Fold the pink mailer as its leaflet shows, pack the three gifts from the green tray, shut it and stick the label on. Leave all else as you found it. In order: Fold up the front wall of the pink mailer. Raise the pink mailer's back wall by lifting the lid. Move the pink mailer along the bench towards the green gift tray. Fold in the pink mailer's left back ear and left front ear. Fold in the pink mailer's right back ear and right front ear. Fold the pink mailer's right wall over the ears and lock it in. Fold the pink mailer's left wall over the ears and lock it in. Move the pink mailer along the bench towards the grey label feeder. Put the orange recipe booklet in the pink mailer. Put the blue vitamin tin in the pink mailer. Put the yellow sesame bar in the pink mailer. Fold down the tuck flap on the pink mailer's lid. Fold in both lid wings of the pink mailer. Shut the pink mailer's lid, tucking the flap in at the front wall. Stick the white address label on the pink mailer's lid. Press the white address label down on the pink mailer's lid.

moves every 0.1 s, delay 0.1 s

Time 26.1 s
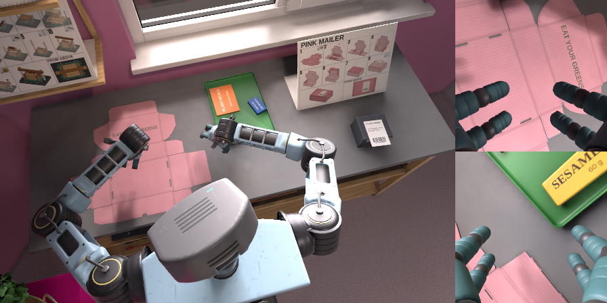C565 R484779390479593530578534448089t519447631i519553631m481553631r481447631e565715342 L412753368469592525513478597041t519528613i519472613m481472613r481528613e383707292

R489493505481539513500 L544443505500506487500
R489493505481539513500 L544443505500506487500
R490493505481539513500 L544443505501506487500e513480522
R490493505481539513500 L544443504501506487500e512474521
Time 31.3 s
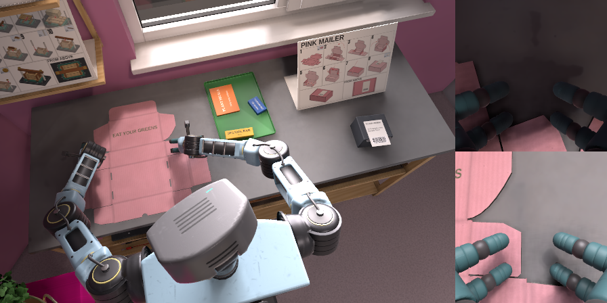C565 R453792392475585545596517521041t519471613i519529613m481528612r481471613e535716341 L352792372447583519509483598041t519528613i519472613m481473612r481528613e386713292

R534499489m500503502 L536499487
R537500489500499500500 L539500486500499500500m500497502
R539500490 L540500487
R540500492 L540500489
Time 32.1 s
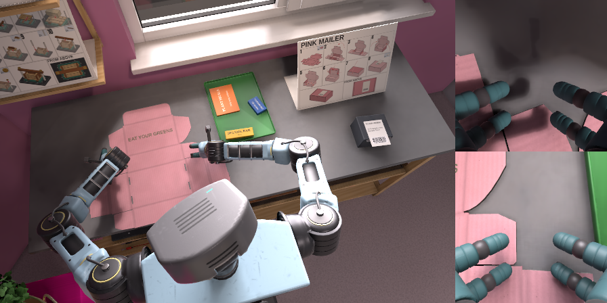C565 R474792387474585546596517522041t519471613i519529613m481529613r481471613e557715343 L373792366447582519508483598041t519528613i519472613m481471613r481528613e384714288

R541501500 L541501497
R533501496 L533501494
R522491495 L522491494
R511473498 L512473498
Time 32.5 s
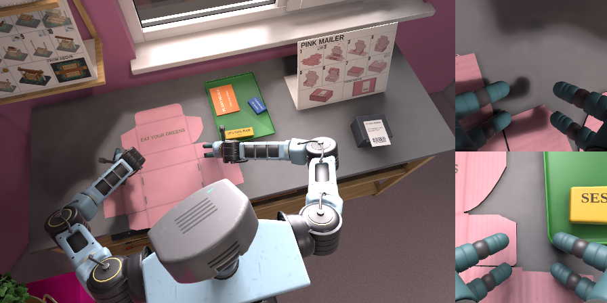C565 R487792387474585546596517523041t519471613i519529613m481528613r481471613e568714342 L386792365447582519508483598041t519528613i519472613m481471613r481528613e387716290

R502464503496506502500t500489512i500514515m500515515r500486515 L515464502501501497500m500499500
R495469505491518506500t500476518i500521518m500520517r500479518e496488506 L531470502501503492500m500501499
R491481505485529510500m500517514 L549483500501505487500
R489489506482536512500i500514507m500513506r500486507 L560492499501507485500m500501499
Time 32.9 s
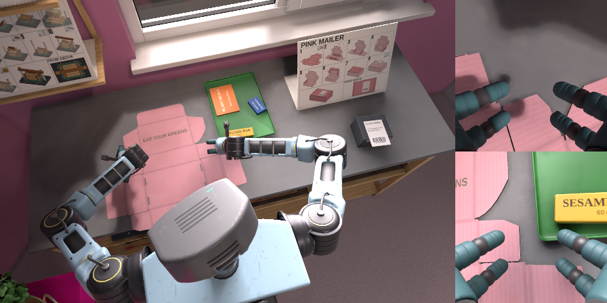C565 R489784387475586544597520516062t519461624i519539624m481540625r481461624e572710342 L392783365449584520508482598041t519528613i519472613m481470614r481528613e385713290

R489493506481538513500m500507502 L564495498501508483500
R488493505480539513500t500499501r500496501 L565495498501508483500
R488494505480539513500i500502500 L565496497501508483500
R489494505481539513500 L565496497501508483500
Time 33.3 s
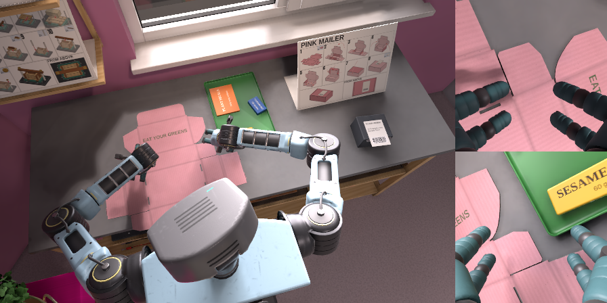C565 R485781389479592533588533465089t519447631i519552631m481553631r481447631e565712343 L415781365469592525513478597041t519528613i519472613m481471613r481528613e387715291

R489494505481539513500 L565496497501508483500e511506509
R489494505481539513500 L565496498501508482500
R489494505481539513500 L565496498501508482500
R489494505481539513500 L565496498501508482500
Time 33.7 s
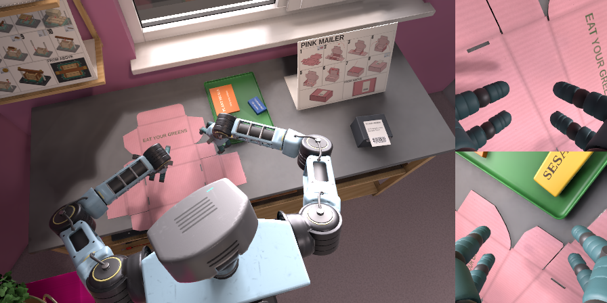C565 R482779391478595524562532429090t519447631i519553631m481553631r481447631e561714343 L434780364486595527517475595041t519528613i519472613m481471613r481528613e390717293

R489494505481539513500 L554497498501507485500
R490494505481539513500 L534498498
R489494505481539513500
R490494505481539513500 L505499499
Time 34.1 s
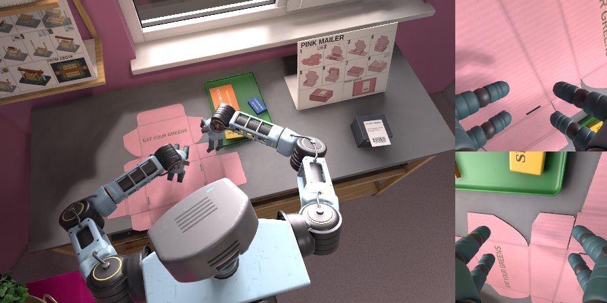C565 R478777393471595513514517403090t519447631i519553631m481553631r481447631e556716343 L453779364505596528520471594041t519528613i519472613m481471613r481528613e394720296

R491495504484532511500
R495497502490520507500
R498498500
hold
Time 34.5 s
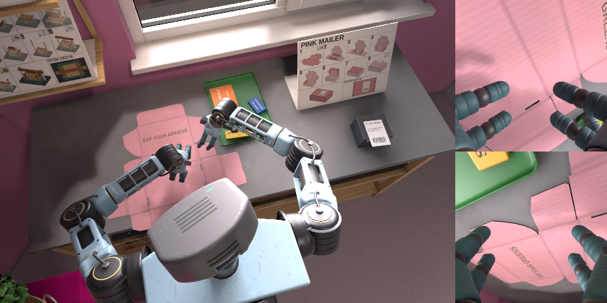C565 R475776394465593508482501402090t519447631i519553631m481553631r481447631e554717343 L454779364506596529520471594041t519528613i519472613m481471613r481528613e394720296

hold
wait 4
L499500499
hold
hold
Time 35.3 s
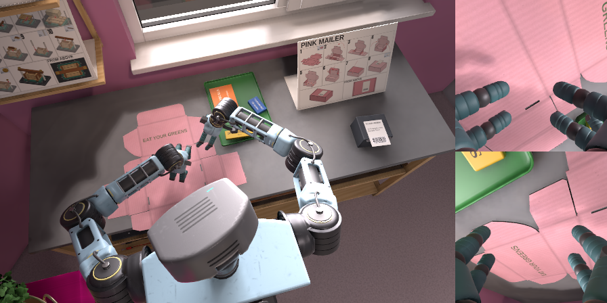C565 R475776394464593508479500402090t519447631i519553631m481553631r481447631e554717342 L454779364506596529520471594041t519528613i519472613m481471613r481528613e394720296

hold
B500499501
B498495508
B494486522
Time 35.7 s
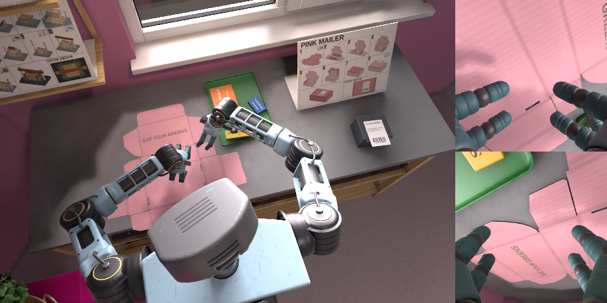C565 R474776394464593508480500402090t519447631i519553631m481553631r481447631e554717343 L453779364506596529520471594041t519528613i519472613m481471613r481528613e394720296

B490476538
R503499498500500501500 B487466552
B485459562
B484455569
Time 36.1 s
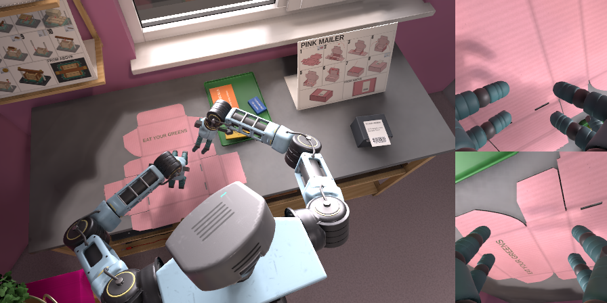C565 R468776388463593502494500400090t519447631i519553631m481553631r481447631e555717349 L452779354502596529506471595041t519528613i519472613m481471613r481528613e404720278

B484453572
L500500500 B484454571
B485458565
R501499499 B486464556
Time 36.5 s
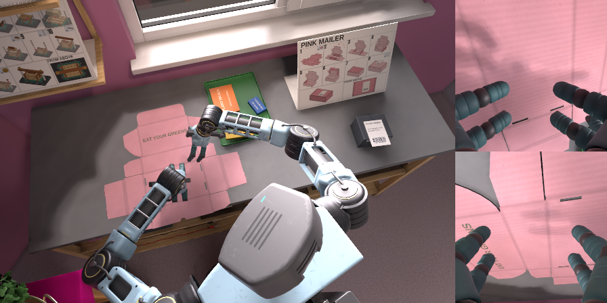C565 R462776380463593495513500401090t519447631i519553631m481553631r481447631e554717355 L452779344496596529488471595041t519528613i519472613m481471613r481528613e416720262

B489472544
B493481529
B497491513
R498500499
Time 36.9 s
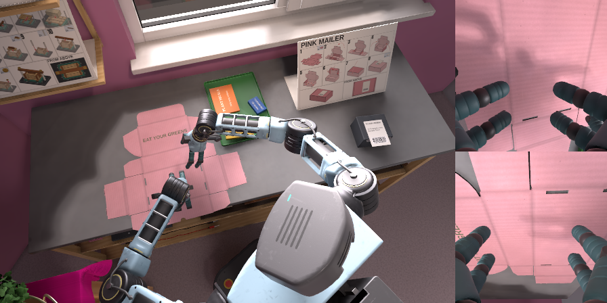C565 R459776374464593491524500403090t519447631i519553631m481553631r481447631e553717361 L453779337493596528477471593041t519528613i519472613m481471613r481528613e429720250

hold
hold
hold
hold
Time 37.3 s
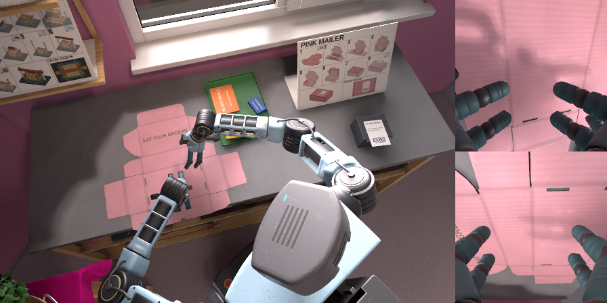C565 R458776373464593491524500403090t519447631i519553631m481553631r481447631e553717361 L453779337493596528477471593041t519528613i519472613m481471613r481528613e429720250

hold
hold
hold
R498516498500499500500 L500507482
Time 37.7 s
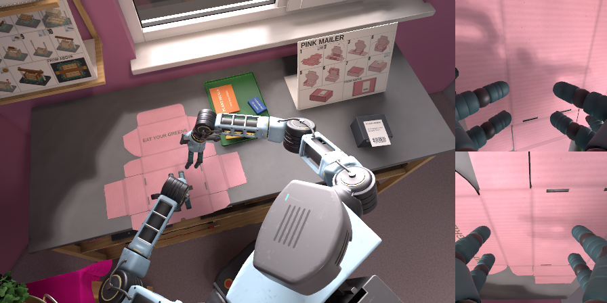C565 R459776374464593491524500403090t519447631i519553631m481553631r481447631e553717361 L453779337493596528477471593041t519528613i519472613m481471613r481528613e429720250

R496531498500498500500 L501514465501499500500
R496536497 L500521450501498500500
R497531497 L500523447502498500500
R499525498 L500527457503499501500
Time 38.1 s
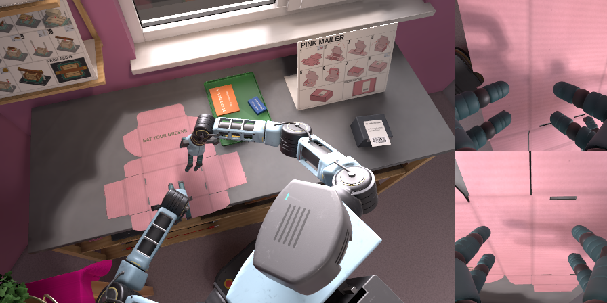C565 R457785373464593490526499403090t519447631i519553631m481553631r481447631e550719359 L453784326492595529476470592041t519528613i519472613m481471613r481528613e428720242

R501521499 L501530470504499501500
R502515500 L501532485505500502500
L501529495505500502500
L498521507
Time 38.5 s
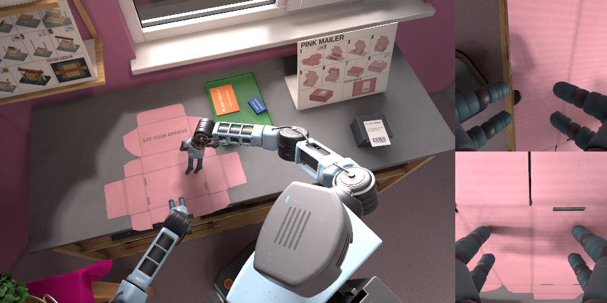C565 R457790373464593490526500403090t518447631i519553631m481553631r481447631e548721357 L453793317491594534476465590041t519528613i519472613m481471613r481528613e427722231

L496510515
L496493515500500500500
L497480512499500499500t500498498i500502498m500502498r500498498
R502507500i500500501 L497473515495500498500t500496499i500506498m500505498r500495498
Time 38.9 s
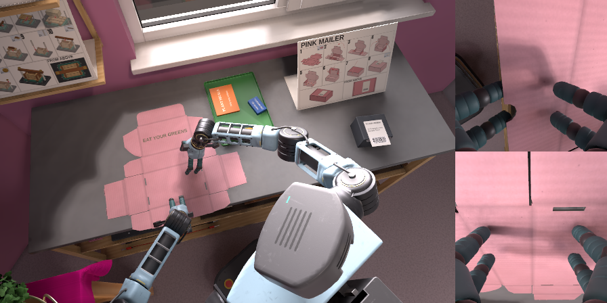C565 R457790373464593491525500403090t518447631i519553631m481553631r481447631e548721357 L451796320490593536476463590041t519528613i519471613m481471613r481528613e429724233

L494471523491500498500t500493497i500512495m500511495r500489495
L492472533487500497500t500491496i500517492m500517492r500485493
L491474539484500496500t500492496
R502508500501499501500 L490481544483500495500t500493496i500514491m500514492r500490494
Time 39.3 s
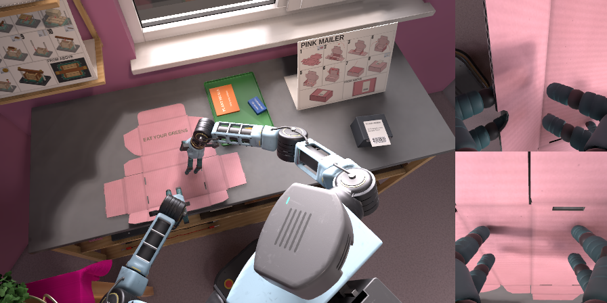C565 R457790373464593490525499403090t519446631i519552631m481553631r481447631e547721356 L449788327493596526475473593024t519520609i519480610m481479610r481517607e428722240

L490491546483500495500t500502501i500497501m500497501r500506503
Ri500502501 L490503545483500495500i500493502m500494502
Rt500502500 L491512541485500496500i500491503m500493502
L493519533489500497500m500497501
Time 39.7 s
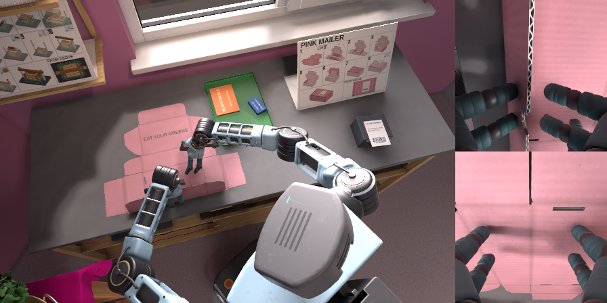C565 R457790373464593490525500403090t519446631i519553631m481553631r481447631e548721356 L446786340498600507474493596025t519520609i519479609m481478610r481518608e433719259

Ri500501500 L495523525i500497501
L497518515i500500501m500502499
Li500501500m500504499
R500508500t500500501i500506500 Li500502500m500504500
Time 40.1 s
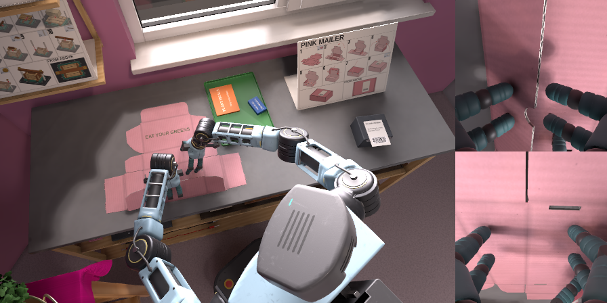C565 R457789373464593490526499403084t519448631i519548632m481553631r481447631e547721356 L445790346502600499475501597029t519521609i519476610m481476608r481521609e443717273

R499508501t500499500i500508499 L499510505t500498500i500499500m500501501r500498500
Ri500510499 L501501496t500497498i500504498m500505499r500495497
Ri500511499 L505490484502498502500i500504498
Ri500511499 L508488473503498502500
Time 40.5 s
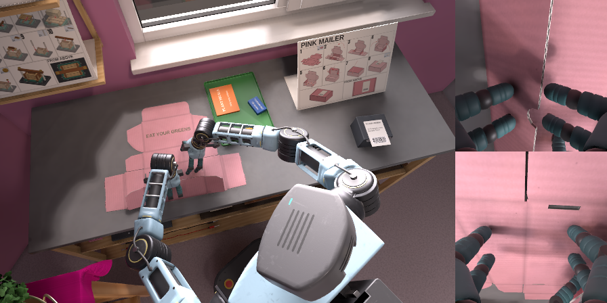C565 R457789373464593490526500403084t518449631i519549631m481553631r481447631e547721356 L445790346501600500475501597026t519519608i519477608m481477607r481518608e443718273

Rt500497500i500510499 L510491466505499502500r500499499
Rt500496500i500509499 L510501465506499502500t500498500i500502499m500503500r500498500
L508510470507500502500i500502500
Rt501496500 L507517476507500502500t500498500i500503500m500502500r500498500
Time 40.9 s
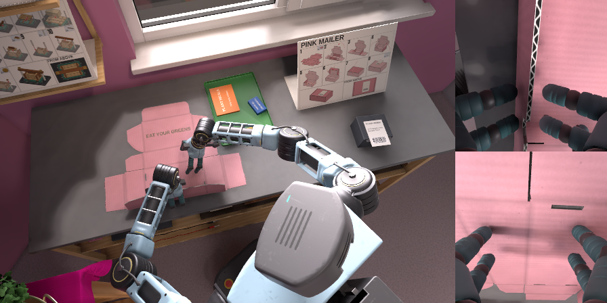C565 R457790373464593490526500403090t518448631i519554631m481553631r481447631e548721357 L447788337498600506474494596021t519517607i519480607m481481607r481516607e434719261

L505519482507500502500t500498500i500503500m500503500r500497500
L504514488t500497499i500504499m500504499r500496499
Rt500497500i500503499 L502508494i500504499m500504499r500496499
Ri500502500 L501503498501500500500t500497502i500503502m500503502r500498502
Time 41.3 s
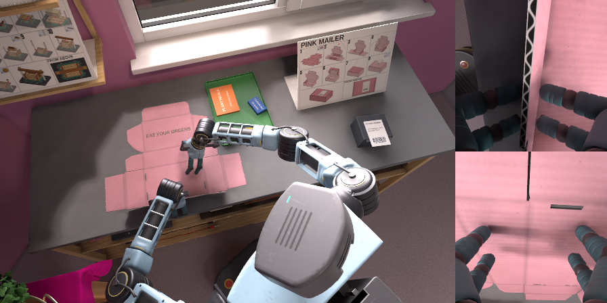C565 R457790373464593491526501403094t519447631i519557631m481553631r481447631e548721357 L449793331496599513474487596015t519514607i519484607m481484607r481513606e432722252

Ri500501500 Lt500502503i500503503r500498503
Ri500499500 Lm500502503r500498503
Li500504501m500504501r500497501
Ri500498500 Li500505500m500504501r500501501
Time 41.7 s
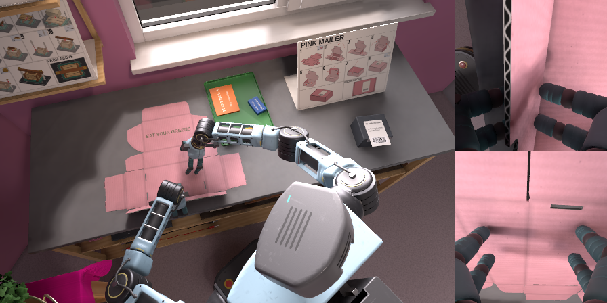C565 R457790373464593491526501403094t518446631i519557630m481553631r481447631e548721357 L449794331496599514474486596012t519515609i519487609m481487609r481510609e432723251

Li500505500m500505500
Rt501498500i500497501 Li500505500m500505500
Ri500496501 Li500505500m500505500r500501500
Lt500498499i500501499m500501499r500498499
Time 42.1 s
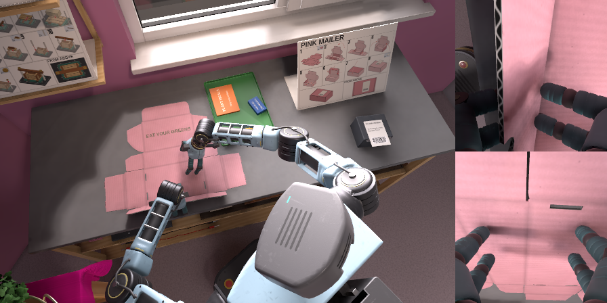C565 R457790373464593491526501403094t518446631i519557630m481553631r481447631e548721357 L449794331497599513474486596007t519516610i519492609m481492609r481511609e432723251

Ri500495501 Lt500494496i500506495m500506495r500492495
Rt501499500i500495502 Lt500491493i500510490m500511490r500487490
Ri500494502 Lt500491493i500512489m500513488r500485488
Rt501500499 L500501501t500494495i500510491m500512489
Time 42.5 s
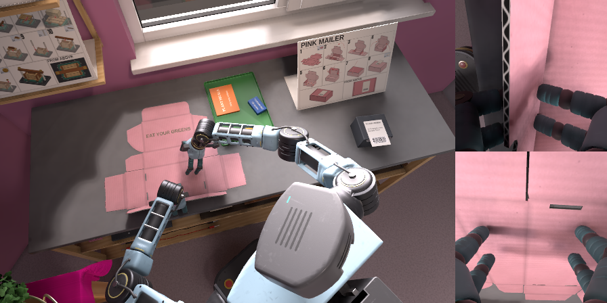C565 R457790373464593491526501403094t519446631i519556630m481553631r481447631e548721357 L449794331497599514474486596000t519512607i519496606m481494608r481509608e432723251

Ri500492502 Lt500494496i500508493m500511490
Lm500510491
Ri500491502
Rt501500501i500490502
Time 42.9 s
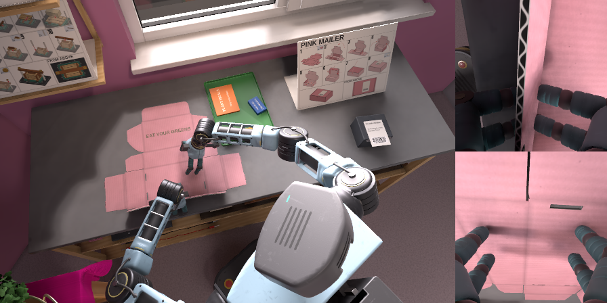C565 R457790373464593490526500404095t519446630i519556630m481553631r481447631e548721357 L449794331497599514474486596000t519511606i519497606m481495607r481509608e432723251

hold
Rt501501501i500489502
R502494502500502500500t500512498i500485499m500488497r500511497
R504472505500505500500t500513496i500486498m500487494r500512495
R511454508496513500500t500514492i500486494m500486490r500512491
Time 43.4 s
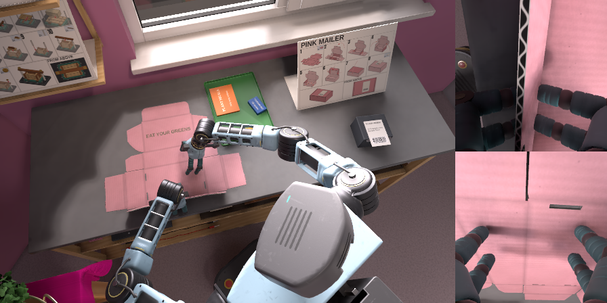C565 R457789373464593491525500403082t519451630i519549631m481548630r481452630e549720358 L449794331497599514474486596000t519511606i519497606m481495607r481509607e432723251

R522446509489522501500t500517483i500482482m500483483r500517483
R533450510482530500500t500514485m500486486r500515485 L501493494498500500500
R540456510477534500500t500511488i500488486m500489488r500512487 L504479488495500499500
R543459510475536500500i500492491m500493493r500507492 L506464483492500498500
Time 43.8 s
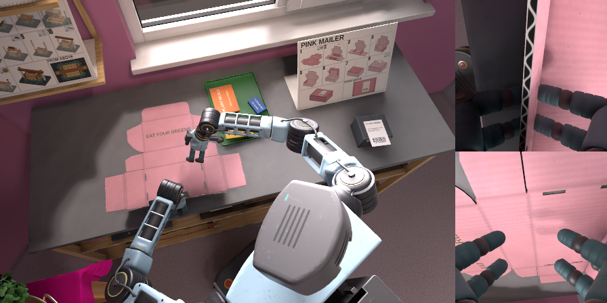C565 R462775376462592490506491401046t518469616i519532618m481531616r481468617e558718363 L449794331497599513474486596000t519511606i519497605m481495607r481508607e432723251

R545461510474537500500t500502497i500497496m500498497r500502497 L508456480489500498500
R546466511473538500500t500502498i500498498m500498498r500502498 L508453480488500497500
R547476514473538500500t500503499i500497499m500497499r500503499 L508452482487499497500
R548489518473538500500t500507497i500490496m500489495r500511495 L507451483487499497500
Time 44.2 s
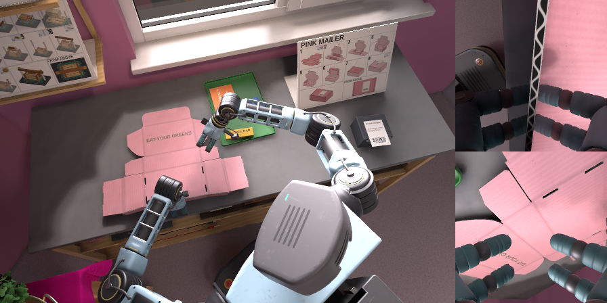C565 R478761380454587482461462416035t519475610i519525610m481525610r481475610e578716366 L451780324499600502474498596000t519511606i519497605m481495607r481508607e428717250

R550502521473537500500t500502499i500497499m500497499r500503499 L506450484487499497500
R543513522473537500500t500499500i500502500m500502500r500498500 L506450484486499497500e494478513
R528524520474537499500 L506450484486499496500t500495497i500507495r500487489e492470515
R509533517474537499500 L505459487488499497500e492470512
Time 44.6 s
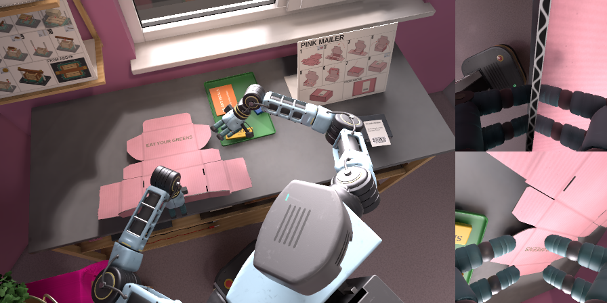C565 R491761386446581478436443448027t519478608i519521609m481521608r481479608e590716364 L453766320502600490473510596000t519511606i519497605m481495607r481508607e426713253

R491541513474538499500 L502474491
R480546510475538500500
R474549509475538500500
R477542506480532500500
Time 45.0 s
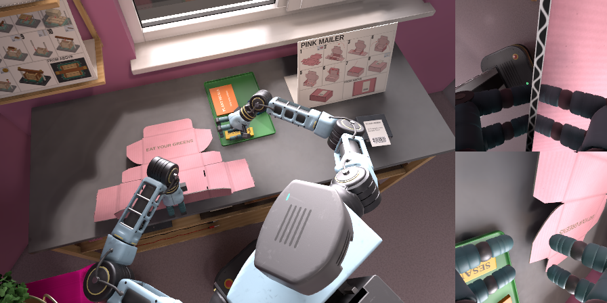C565 R491773391437575479424436497032t519476609i519524609m481524609r481476609e589721361 L454756316504598481472520594000t519511606i519497605m481495607r481508607e424705255

R485526503487521500500
R493512500495510500500
R498503499 L501499499
hold
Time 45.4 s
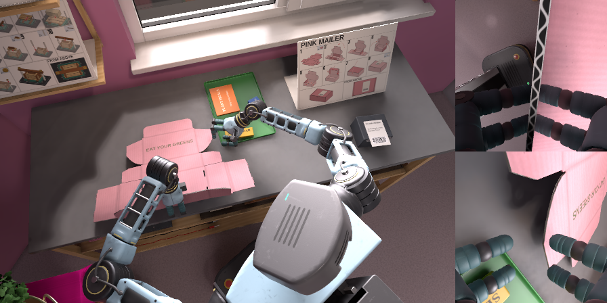C565 R485784393432572484428438530032t519476609i519525609m481524609r481476609e583726359 L454755316504598480472520594000t519511606i519497605m481495607r481508607e424705256

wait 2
Lr500487487
L500499498
R499499499 L500499497
hold
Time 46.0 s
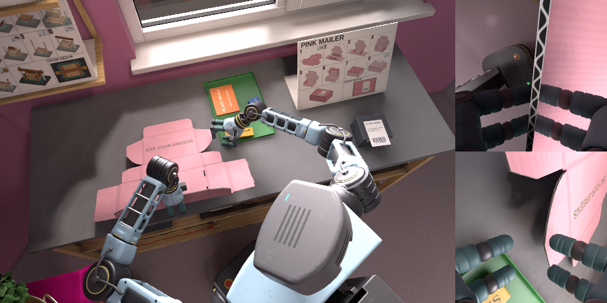C565 R485784393432572484428438531032t519476609i519525609m481524609r481476609e583726359 L454755316504598480472520594000t519511606i519497605m481495607r481508607e424705256

hold
hold
hold
R492500494498500500500 L501492498498500499500t500493495i500510493m500513488r500484484e499492504
R483502491497500499500 L501486497496500499500t500492495i500511492m500514487r500483483e498485506
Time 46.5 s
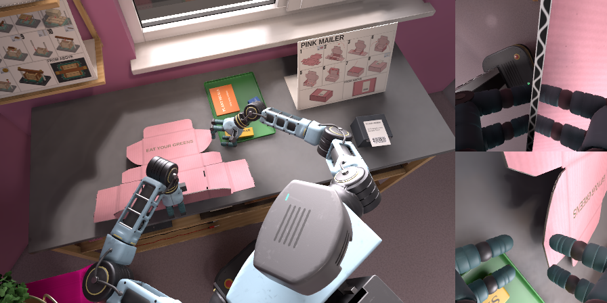C565 R485784393432572484428438531032t519476609i519525609m481524609r481476609e583726359 L454755316504598480472520594000t519511606i519497605m481495607r481508607e424705255

R474502490497500499500 L501486497e498485506
R469502491
R467502491
R466500491 Lt500492494i500511491
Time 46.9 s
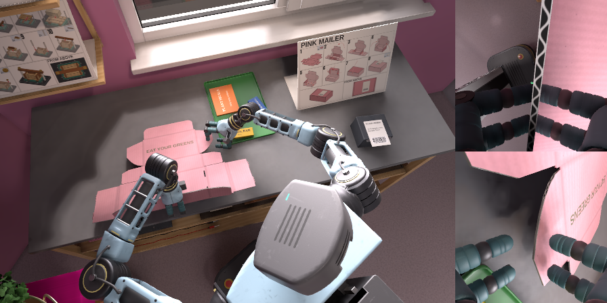C565 R478785391433572482427440533032t519476609i519525609m481524609r481476609e577727359 L454751315505597477473524593000t519511606i519498606m481495607r481508607e424701257

R465499491
R467498491t500505500i500495500m500495500r500505500
R476498493
R487498496501500501500t500505500i500495500m500495500r500505500
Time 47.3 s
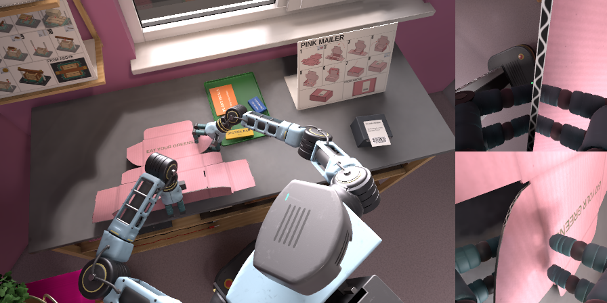C565 R466785388433572482427440533031t519477609i519524609m481524609r481476609e566727358 L454751315505597476473524593000t519511606i519498606m481495607r481508607e423701257

R496498498t500505500i500495500m500495500r500499500
R500497499501500501500t500505500i500495500m500495500r500499500 L501499500500500499500
R501497499502500501500t500505500i500495500m500495500
Rt500505500i500495500m500495500 L501500499
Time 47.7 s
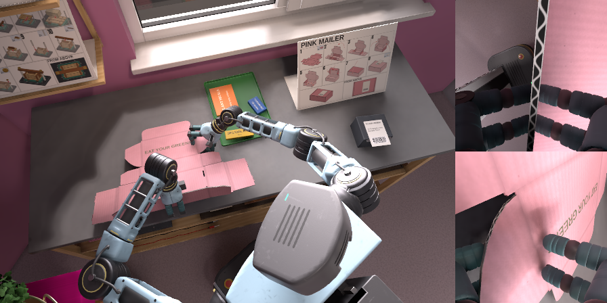C565 R463785388432571482428439532016t519484609i519517609m481517609r481479609e564727358 L454751315505597476472524593000t519510606i519497606m481495607r481508607e424701257

R500498500502500501500t500505500i500495500m500495500 L501500499
R500498500501499501500t500505500i500495500m500495500 L501500499500501500500
R500497500501499502500t500505500i500495500m500495500
R500497501503499502500t500501500i500499500m500499500r500501500 L501502499501501500500
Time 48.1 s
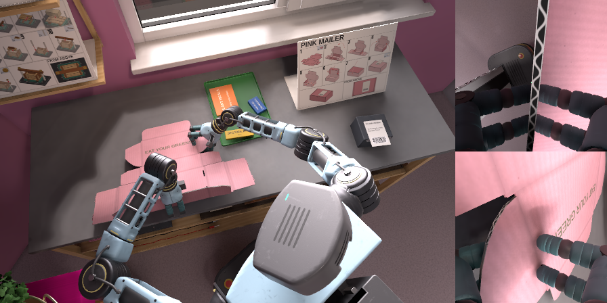C565 R463784388432571483428438531007t519489609i519512609m481513609r481479609e564727358 L454751315505597476472524593000t519510606i519497606m481495606r481508607e424701257

R499494507510497503500t500505495i500492494m500493494r500509495 L500515501504501501500t500493495r500483482
R497490514519495505500t500510490i500485487m500486488r500517489 L499530503508501502500
R495488517525493507500t500513488i500481482m500483484r500520485 L498540505511501502500
R495489516528492509500t500512488i500484485m500488490r500513491 L498542507512501503500
